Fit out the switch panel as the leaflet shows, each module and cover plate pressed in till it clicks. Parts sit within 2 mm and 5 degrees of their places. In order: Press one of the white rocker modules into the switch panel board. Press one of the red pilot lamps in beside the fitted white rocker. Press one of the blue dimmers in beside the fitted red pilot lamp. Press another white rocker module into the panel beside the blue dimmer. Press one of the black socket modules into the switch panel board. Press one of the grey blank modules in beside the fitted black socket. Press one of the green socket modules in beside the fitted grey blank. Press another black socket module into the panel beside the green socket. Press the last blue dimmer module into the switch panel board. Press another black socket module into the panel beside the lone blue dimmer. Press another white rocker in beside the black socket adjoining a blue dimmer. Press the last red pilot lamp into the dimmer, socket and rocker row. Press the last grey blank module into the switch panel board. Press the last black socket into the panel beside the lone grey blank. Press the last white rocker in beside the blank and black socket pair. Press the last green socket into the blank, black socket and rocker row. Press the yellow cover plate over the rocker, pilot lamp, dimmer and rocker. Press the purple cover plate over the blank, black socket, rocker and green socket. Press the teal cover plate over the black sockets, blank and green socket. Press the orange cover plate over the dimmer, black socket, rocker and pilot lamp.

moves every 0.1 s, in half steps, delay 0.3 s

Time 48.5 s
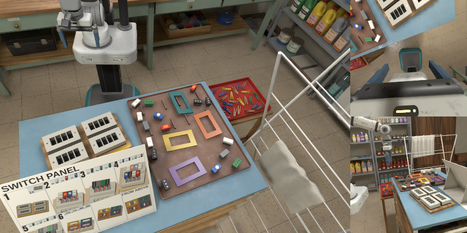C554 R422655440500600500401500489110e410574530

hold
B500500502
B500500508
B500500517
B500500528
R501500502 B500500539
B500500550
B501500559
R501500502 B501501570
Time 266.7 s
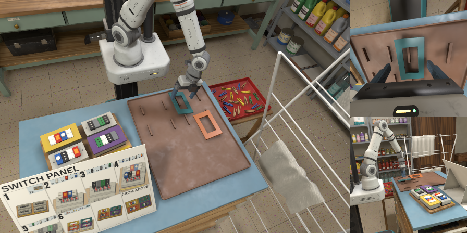C554 R529718434476597490590526536099e497587472

hold
hold
hold
R502514499500500503500
R502528499
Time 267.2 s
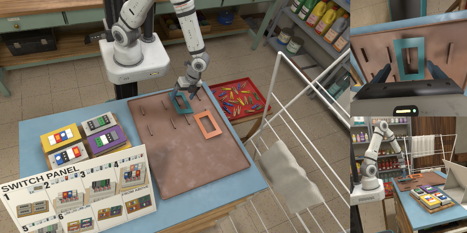C554 R529719434476597490590526536099e498587471

R502530499
R500522500
R500512500500500500500
hold
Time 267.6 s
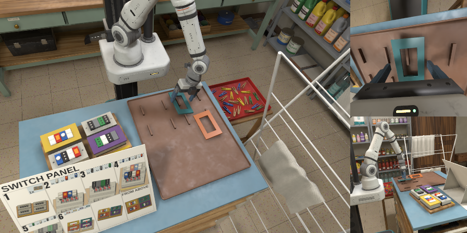C554 R530723434475596490589527536099e500589470

hold
hold
R500498500500500500477
hold
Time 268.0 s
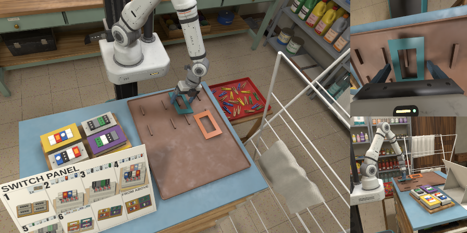C554 R530726434475596490589527536099e503591468

hold
hold
hold
hold
R497488500
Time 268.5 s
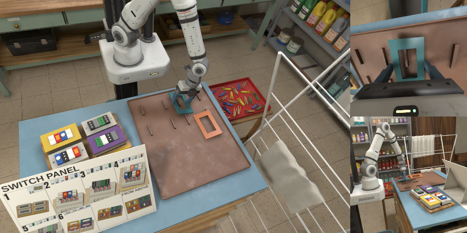C554 R530725434475596490589527536085e502591468

R497468500
R492444497499504498500
R485424492499508498500
R468416485499514496500
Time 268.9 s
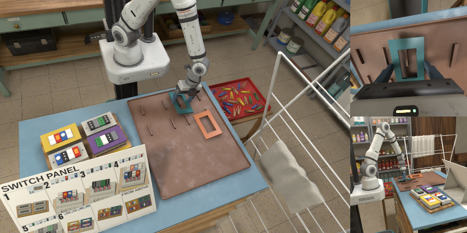C554 R530724434475596490589527536085e502590469

R448420476496522493500
R430436468495528491500
R420458463494532490500
R416480461494534490500
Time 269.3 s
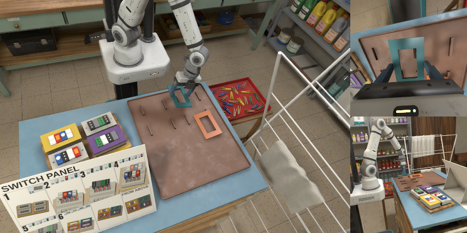C554 R525708432477597491593524529085e490583475

R416494461494536490500
R416502461495536491500
R416504461496536490500
R416506461496536490500
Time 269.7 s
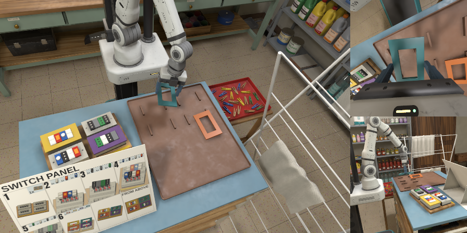C554 R508700424483598492598517505085e475578479

R416506461496536490500
R416506461496536490500
R416506461496536490500
R415506460498536491500
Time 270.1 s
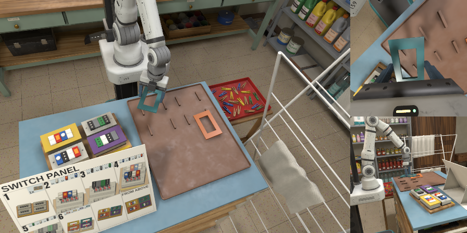C554 R490701416489599493597509478085e468577479

R415506460499536490500
R415506460499536490500
R415506460501536492500
R417506458501538492500
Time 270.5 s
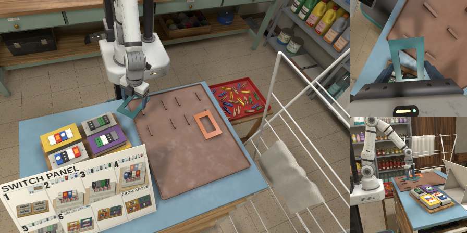C554 R472702408496600494588501453085e462577476

R417508458502538490500
R418510463502534490500
R422512465502532493500
R434516470503528495500
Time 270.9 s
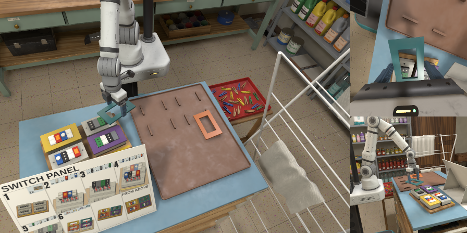C554 R454704399502600495572495431085e457579470

R453522477502520496500
R473522487500512497500
R489518496
R497512500500502500500
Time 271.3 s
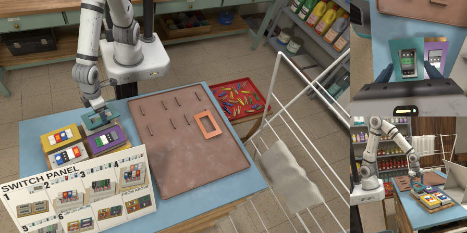C554 R439707393507600496555493417085e449582461

R500510500
R500508500
hold
R500502500
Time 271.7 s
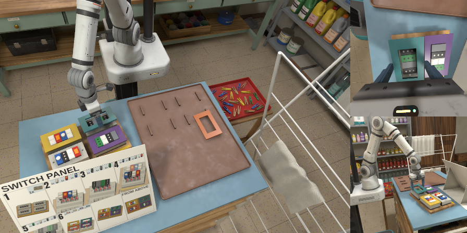C554 R436710391508600496552492415085e447584457

hold
hold
hold
R500506500
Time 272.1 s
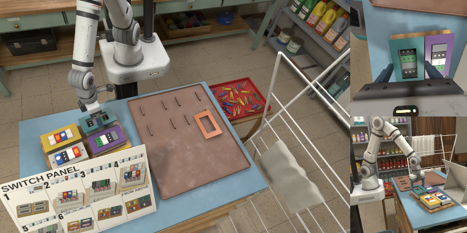C554 R436711391508600496552492415085e447585456

R500512500
R500514500500500497500
R502510499
R504504499500500500500
R510502499
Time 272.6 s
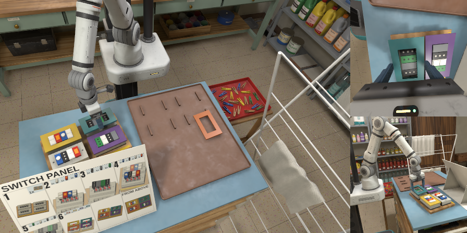C554 R436713391508600496552492415085e447585455

R510506499504500505500
R504508499505500509500
R502510499505500509500
R502510499504500507500
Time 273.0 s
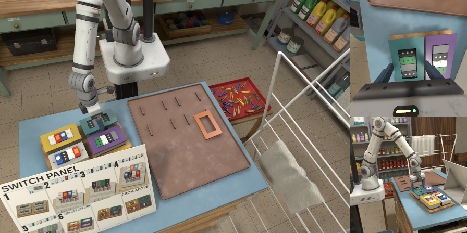C554 R437714391508600496552492415085e447586454

hold
R500500500501500502500
hold
hold
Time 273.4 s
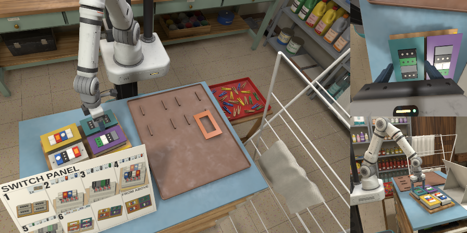C554 R437716391502600499552498415085e448587451

R502500499500500500510
R502500499500500500506
hold
hold
R498498501
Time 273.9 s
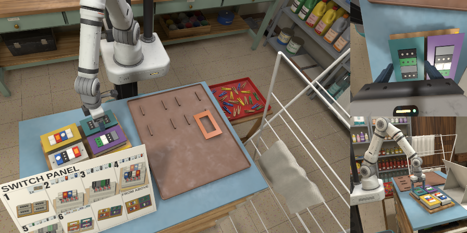C554 R437716391501600500552500415085e448587451

R498494501
R498488501498500501500
hold
hold
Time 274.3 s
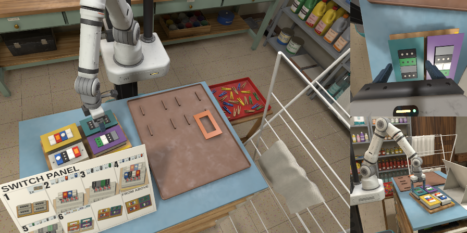C554 R437716391501600500552500415091e448587451

R500500500
R500500500500500500471
hold
hold
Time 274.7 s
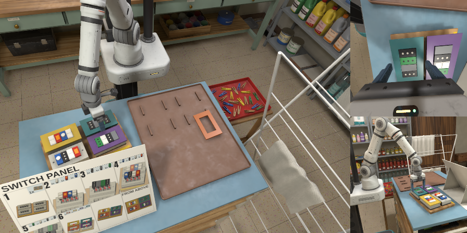C554 R437715391500600500552500415091e449586452

hold
hold
hold
R500504500
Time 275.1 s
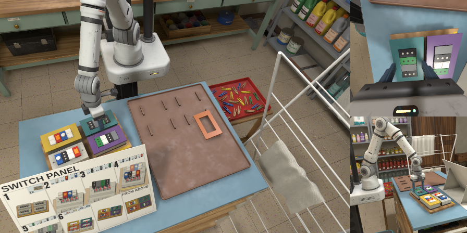C554 R437715391500600500552500415065e449586453

R500514500
R500522500
R500526500
R500532500
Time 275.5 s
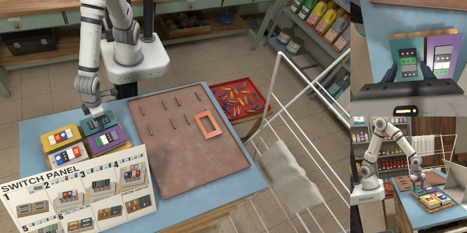C554 R437715391500600500552499415062e448586452

hold
hold
R500512500
R500498500
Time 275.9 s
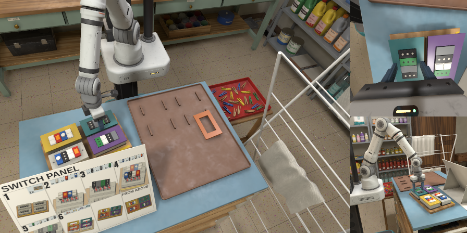C554 R437716391500600500552500415062e448587451

R500494500499500498500
hold
hold
hold
R507480499500498500500
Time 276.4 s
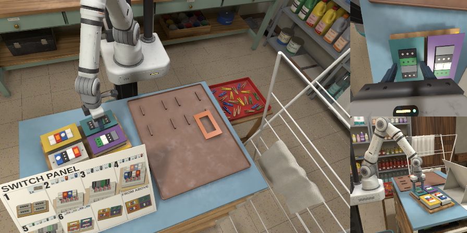C554 R437716391500600500552500415062e448587452

R520460501500494500537
R545452506500486500500
R570458508500476497500
R593472510502470496500
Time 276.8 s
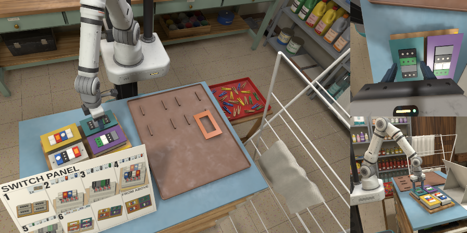C554 R438714391501600500553500415062e449586453

R603486512502466496500
R607496511502464496500
R608502512500464494500
R608506512499466496500
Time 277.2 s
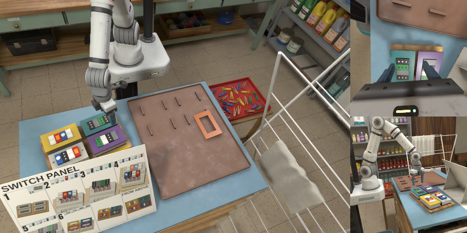C554 R448706392501600500563499422076e455582460

R608506512499466496500
R610506511500464494500
R609508509500464494500
R607508511500464494500
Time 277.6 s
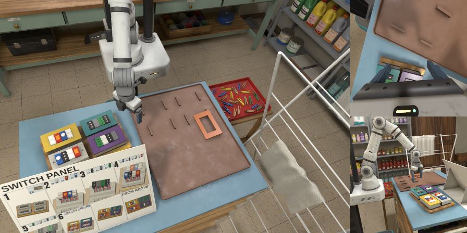C554 R474705395504600501582498443099e463582461

R608506512499464496500
R610506511499464496500
R609506509498466494500
R609506509499466493500
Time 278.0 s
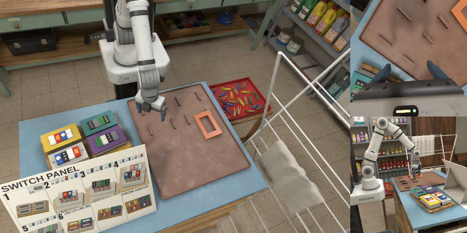C554 R497707397506600502594495467099e471584459

R610506511499464493500
R610506511498464494500
R609506509498464494500
R609508509498466494500
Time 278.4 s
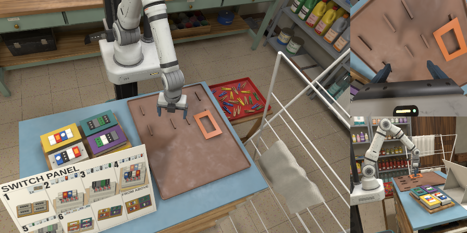C554 R520708400508600503599492492099e481586458

R607514511498466494500
R597524511498468494500
R582532509499474496500
R554538504499482496500
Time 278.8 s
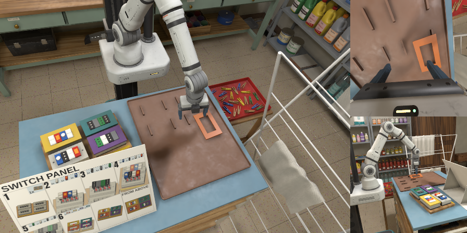C554 R543709402511599504598489518099e492591456

R530538501
R510528499500498497500
R503518500
R500512500
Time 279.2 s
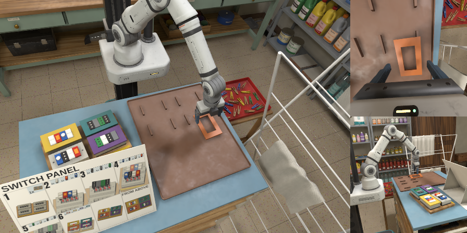C554 R560715404512599505592487537099e503598453

R498510501
hold
R499504498
hold
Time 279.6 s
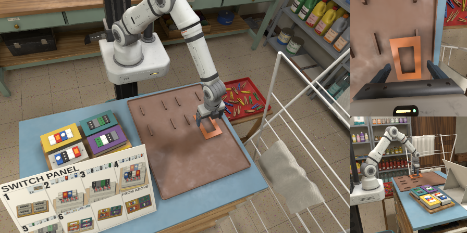C554 R562720404513599506591486538099e505601451

R500500500
hold
hold
hold
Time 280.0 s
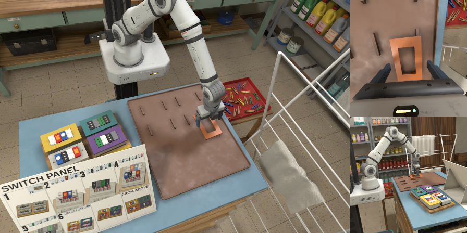C554 R562721404513599506591486538099e505601450

R498514501497498500500
R500526503493498498500
R500528503
R498520501
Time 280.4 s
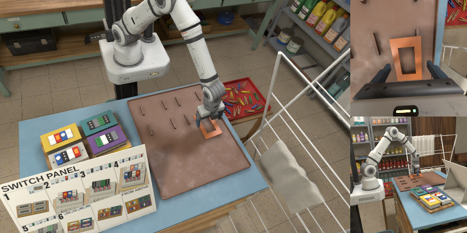C554 R562721404513599506591486538099e505601450

R500510500
R500504500
hold
hold
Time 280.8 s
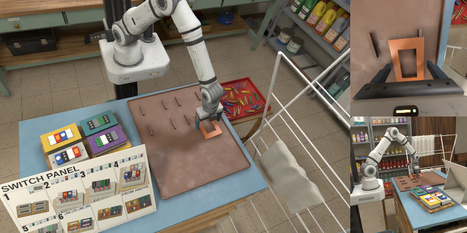C554 R562726404514599503591486539099e506603450

R500500500500500500477
hold
hold
hold
hold
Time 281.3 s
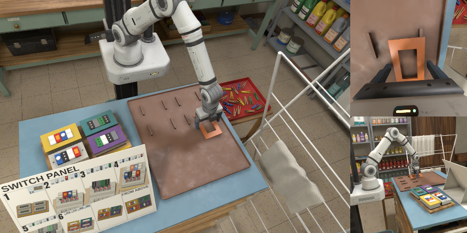C554 R562727404514599503591486539099e507603449

hold
R500496500
R500476500
R500452500
R500426500
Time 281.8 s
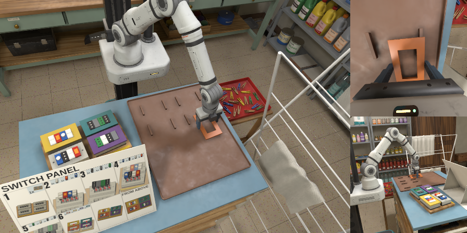C554 R562727404514599503591486539085e507603449

R500410500
R500400500
R496400498500502500500
R481418493501506502500
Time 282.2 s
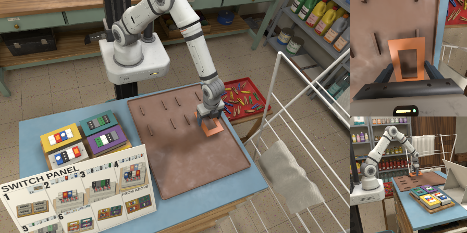C554 R562720404514599503591486539085e504599453

R461442486504510502500
R438472477504516502500
R419492470504522505500
R403500465504526505500
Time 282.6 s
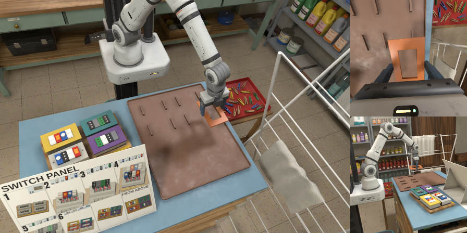C554 R560698404514599502592486537085e496591459

R398504461505528506500
R395504461504530505500
R395506461502530506500
R395504461504528507500
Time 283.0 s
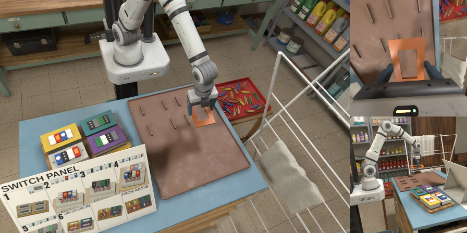C554 R544695398512599504597487523085e488588459

R398504461505528506500
R397504460504528505500
R395504461502528506500
R395504461504528507500
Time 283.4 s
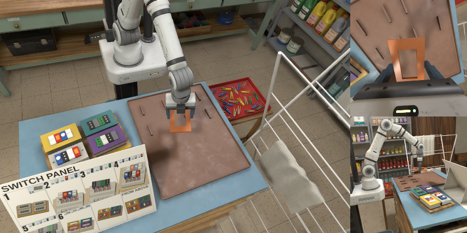C554 R522696389510599504600490501085e480587456

R398506461504530507500
R397506460502530506500
R395504461501528507500
R395504461501528507500
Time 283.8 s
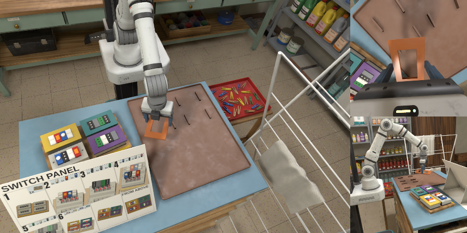C554 R499696381507600506598494480085e472587452

R397504460501528507500
R397506460502528506500
R397504460502528506500
R396504463501528507500
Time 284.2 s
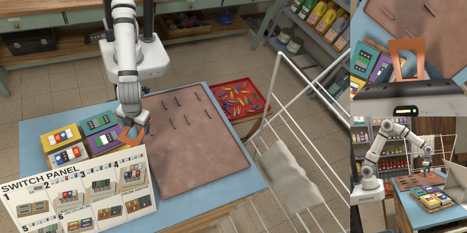C554 R480697374505600506593498462085e464589447

R396504463501528507500
R395506461501530507500
R395506458501530507500
R397508460500528506500
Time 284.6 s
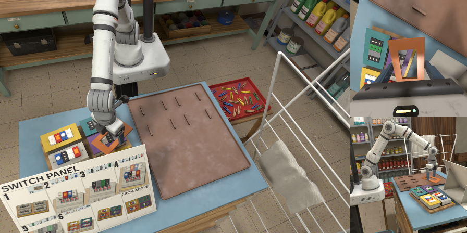C554 R455699364502600507581503441085e456593441

R399512463500528506500
R407522466500526506500
R421532470500522506500
R448538479500514506500
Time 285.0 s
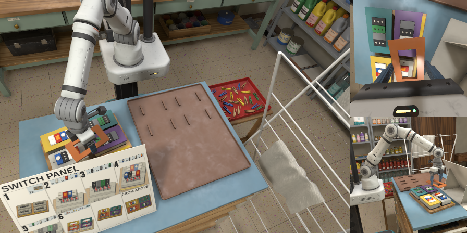C554 R433700356499600508566507425085e447599434

R472538489500506503500
R492530497
R499518498
R500512500
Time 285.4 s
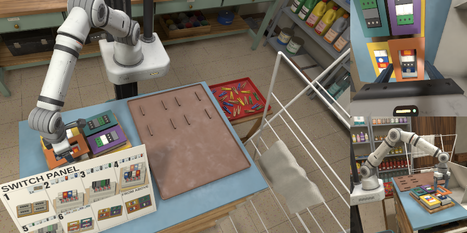C554 R416706350497600508553509416085e439607427

R501508502500502500500
R501506502
hold
R500502500
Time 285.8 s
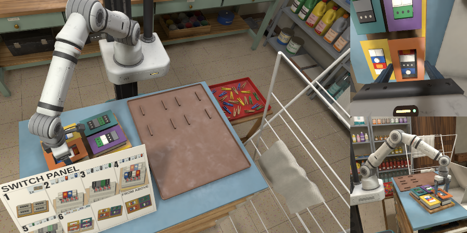C554 R415711349496600508553509416085e438610425

hold
hold
hold
R497502503
